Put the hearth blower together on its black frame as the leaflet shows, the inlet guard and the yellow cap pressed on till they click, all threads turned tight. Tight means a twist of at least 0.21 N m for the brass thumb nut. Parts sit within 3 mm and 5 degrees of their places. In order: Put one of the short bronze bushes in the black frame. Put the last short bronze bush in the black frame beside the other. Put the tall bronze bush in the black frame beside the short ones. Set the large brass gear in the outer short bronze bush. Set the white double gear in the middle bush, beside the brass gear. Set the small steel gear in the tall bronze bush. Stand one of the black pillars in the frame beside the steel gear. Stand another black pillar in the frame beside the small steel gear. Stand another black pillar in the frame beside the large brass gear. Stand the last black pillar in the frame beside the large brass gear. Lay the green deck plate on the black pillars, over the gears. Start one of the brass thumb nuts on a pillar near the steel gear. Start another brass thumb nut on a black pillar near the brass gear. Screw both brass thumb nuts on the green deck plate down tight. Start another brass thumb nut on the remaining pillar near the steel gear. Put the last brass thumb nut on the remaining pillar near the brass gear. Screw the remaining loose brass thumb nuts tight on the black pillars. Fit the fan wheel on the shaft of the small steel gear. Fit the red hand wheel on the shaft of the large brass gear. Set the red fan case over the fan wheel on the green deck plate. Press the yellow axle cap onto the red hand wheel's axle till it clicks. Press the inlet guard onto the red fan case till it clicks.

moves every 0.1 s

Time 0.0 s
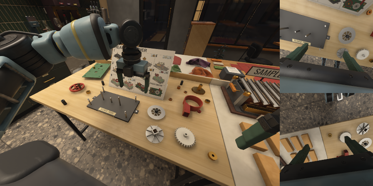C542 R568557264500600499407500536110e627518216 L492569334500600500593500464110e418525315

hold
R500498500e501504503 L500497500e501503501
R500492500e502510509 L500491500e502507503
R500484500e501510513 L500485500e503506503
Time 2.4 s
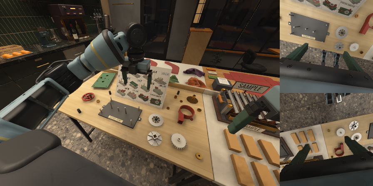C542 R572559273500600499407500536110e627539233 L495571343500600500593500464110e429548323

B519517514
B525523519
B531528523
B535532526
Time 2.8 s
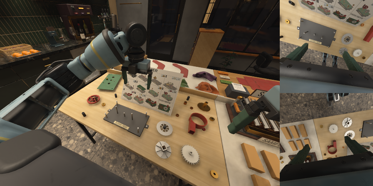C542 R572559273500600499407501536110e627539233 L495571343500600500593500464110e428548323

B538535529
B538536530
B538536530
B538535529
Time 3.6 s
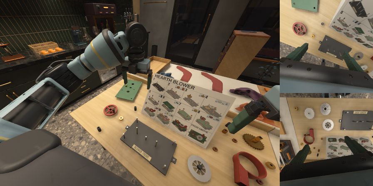C542 R572559273501600499407501536110e628539230 L496571343500600500593500464110e430548321

B515513511
B508507506
hold
hold
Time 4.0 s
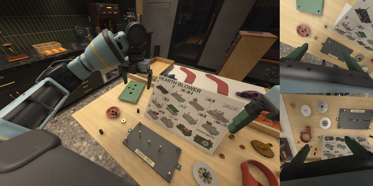C542 R572559273500600499407501536110e627539233 L495571343500600500593500464110e429548323

hold
hold
hold
R507507503500502500460e504499492
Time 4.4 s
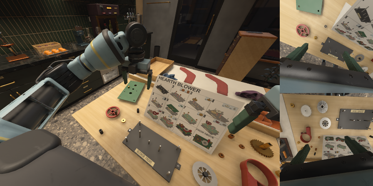C542 R572559273500600499407501536108e627539233 L495571343500600500593500464110e429548323

R515516505500503500460e507497484
R524526508500505500460e511499476
R531533512500507500460e512499472
R535537514500508500466e510507476
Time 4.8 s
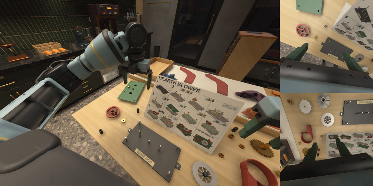C542 R583572278500600499410501544050e631538224 L495571343500600500593500464110e429548323

R536538514501508500500e508513480
R536539513501508500500
R536539513501509500500
R536538514501508499500
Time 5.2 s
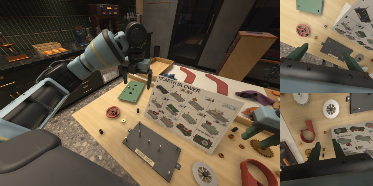C542 R596586283500600499415500553038e634545217 L495571343500600500593500464110e429548323

R535538514500508499500
R535538514500508500500
R535538514501508500500
R536539513501508500500
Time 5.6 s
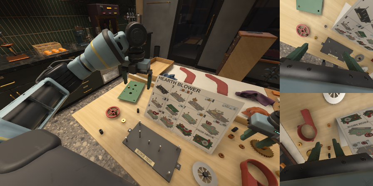C542 R613605289500600499423500564038e634551215 L495571343500600500593500464110e429548323

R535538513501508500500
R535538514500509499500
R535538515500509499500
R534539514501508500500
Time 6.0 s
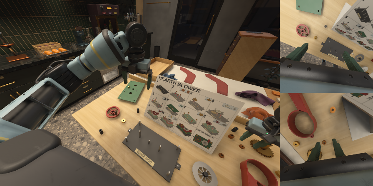C542 R629622295500600499432501573038e633557218 L495571343500600500593500464110e429548323

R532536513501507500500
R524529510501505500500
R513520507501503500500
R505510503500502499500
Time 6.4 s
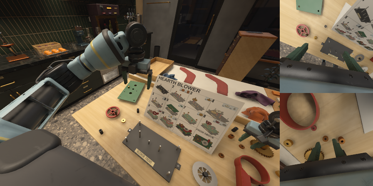C542 R638633298500600500437500578038e631562223 L495571343500600500593500464110e429548323

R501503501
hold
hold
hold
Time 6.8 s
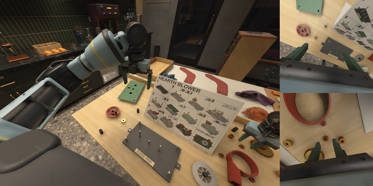C542 R638633298501600500438501578038e630563223 L495571343500600500593500464110e429548323

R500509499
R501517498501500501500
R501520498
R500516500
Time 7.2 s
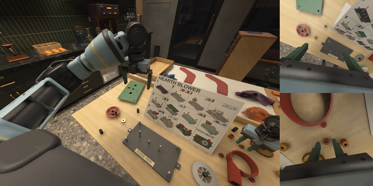C542 R638640298500600500438499578038e630565223 L495571343500600500593500464110e429548323

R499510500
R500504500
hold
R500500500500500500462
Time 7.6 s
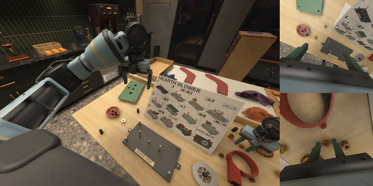C542 R638642298500600500438499578037e630566223 L495571343500600500593500464110e429548323

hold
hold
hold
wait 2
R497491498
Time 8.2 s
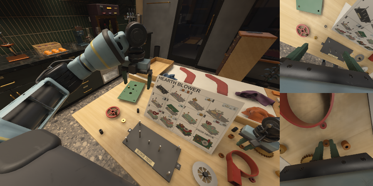C542 R638642298500600500437499578020e630566224 L495571343500600500593500464110e429548323

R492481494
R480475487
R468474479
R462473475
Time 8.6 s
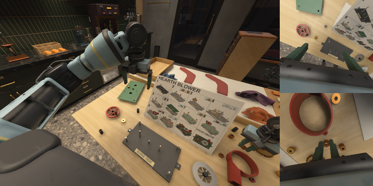C542 R632634294500600501437499578020e633562216 L495571343500600500593500464110e429548323

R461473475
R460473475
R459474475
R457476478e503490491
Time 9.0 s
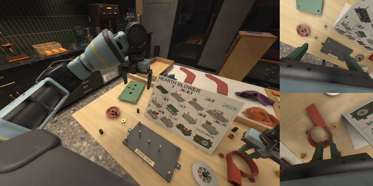C542 R613621282500600501437499578020e635558208 L495571343500600500593500464110e429548323

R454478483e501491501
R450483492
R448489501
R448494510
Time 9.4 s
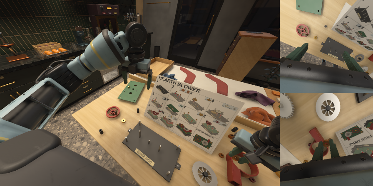C542 R592613278500600500437500578020e635556213 L495571343500600500593500464110e429548323

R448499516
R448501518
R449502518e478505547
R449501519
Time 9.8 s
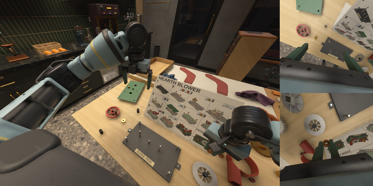C542 R570613285500600500438500578020e627559232 L495571343500600500593500464110e429548323

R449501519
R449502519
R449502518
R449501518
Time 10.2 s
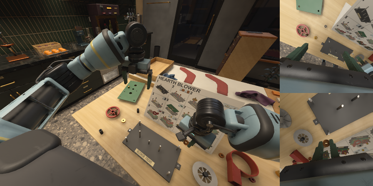C542 R551614292500600500437500578020e613562251 L495571343500600500593500464110e429548323

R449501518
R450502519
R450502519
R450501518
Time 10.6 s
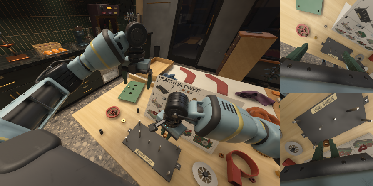C542 R527614301500600500438500578020e595563265 L495571343500600500593500464110e429548323

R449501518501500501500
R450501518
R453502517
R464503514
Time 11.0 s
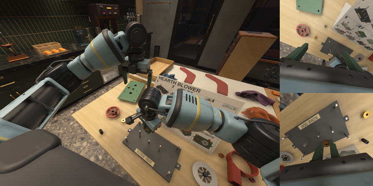C542 R508615307500600500438500578020e574563274 L495571343500600500593500464110e429548323

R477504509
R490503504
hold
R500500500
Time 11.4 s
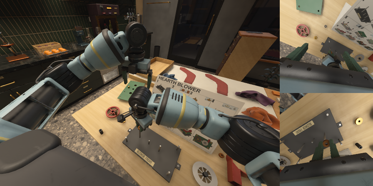C542 R499616311500600501438499578020e568563275 L495571343500600500593500464110e429548323

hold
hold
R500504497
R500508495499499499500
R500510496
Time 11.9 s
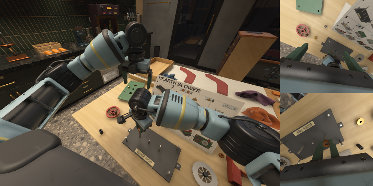C542 R499618310500600500437500578020e568564275 L495571343500600500593500464110e429548323

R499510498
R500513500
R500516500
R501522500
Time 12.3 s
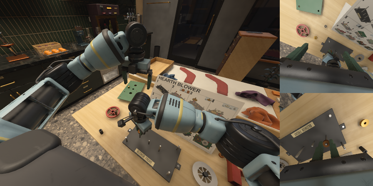C542 R499623309500600500437500578020e568567274 L495571343500600500593500464110e429548323

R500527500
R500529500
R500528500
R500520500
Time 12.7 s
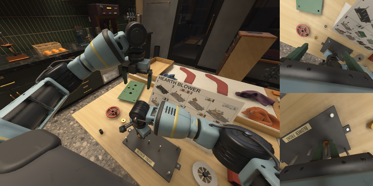C542 R499634309500600500437501578020e567573273 L495571343500600500593500464110e429548323

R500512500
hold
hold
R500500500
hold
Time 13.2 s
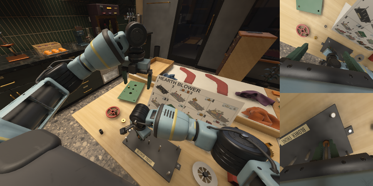C542 R499638309500600500437500578020e566574273 L495571343500600500593500464110e429548323

R500501500500500500518
hold
R500500500
hold
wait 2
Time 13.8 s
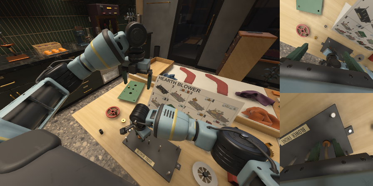C542 R499638309500600500437500578038e566574272 L495571343500600500593500464110e429548323

R500490500
R500478500
R500464501
R501454500
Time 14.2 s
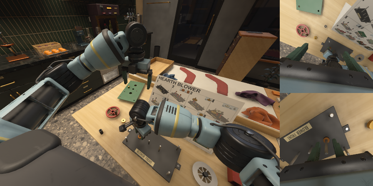C542 R499630309500600500437500578038e567570274 L495571343500600500593500464110e429548323

R504448498500501500500
R509452496500502501500
R524467490499506503500
R540485485497510504500
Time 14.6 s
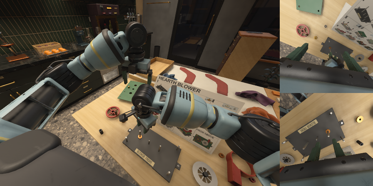C542 R504611307498600500440499580038e575561274 L496571343500600500593500464110e429548323

R548498482497512505500
R549502481497513506500
R549504480497513505500
R549503481497512505500
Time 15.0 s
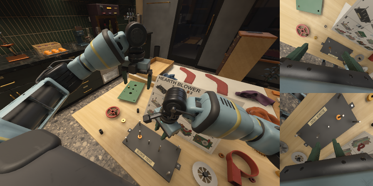C542 R525610299490599497456498590038e597564264 L495571343500600500593500464110e429548323

R549503481497512505500
R549503481497512505500
R549503481498512505500
R549503481498512506500
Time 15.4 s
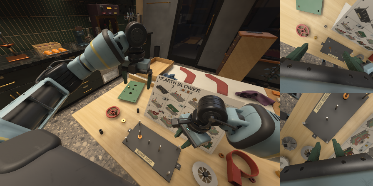C542 R546611291482598497473498596038e616567246 L495571343500600500593500464110e429548323

R549503482498512506500
R549503482498512505500
R549503482499513505500
R548503482499513506500
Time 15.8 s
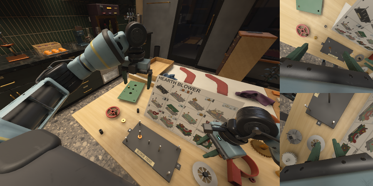C542 R567613283473596499492499600038e630566223 L495571343500600500593500464110e429548323

R549502482499512506500
R550502482500512506500
R549503483500512505500
R548506487500513505500
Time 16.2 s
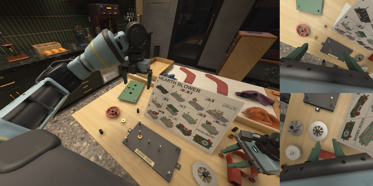C542 R588614276465593504510499599038e635562201 L495571343500600500593500464110e429548323

R541515500501514506500
R533525515501514507500e500502494
R518531528501512506500
R506532534501510504500
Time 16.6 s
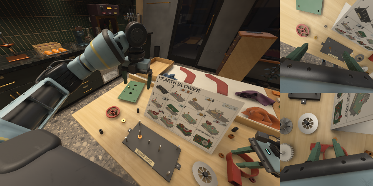C542 R602623281458590513530500595038e635563197 L495571343500600500593500464110e429548323

R499528527501506502500
R499520517501504501500
R499510508
hold
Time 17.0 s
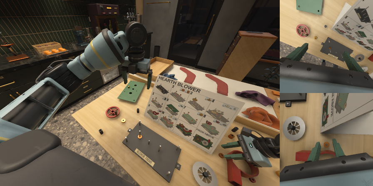C542 R602632289456588517537500593038e634568204 L495571343500600500593500464110e429548323

hold
R500500500
hold
R500501499500505500500
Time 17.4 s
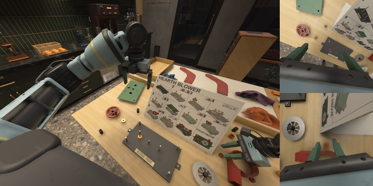C542 R602632289457588518537500593038e634569204 L495571343500600500593500464110e429548323

R500503499500510500500
R500504498500513500500
R499506498500514500500
R499511499500512500500
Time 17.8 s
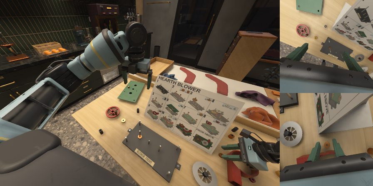C542 R602634288461589525554500584038e634568200 L495571343500600500593500464110e429548323

R500515499500509500500
R500515499
R500512500
R500507500
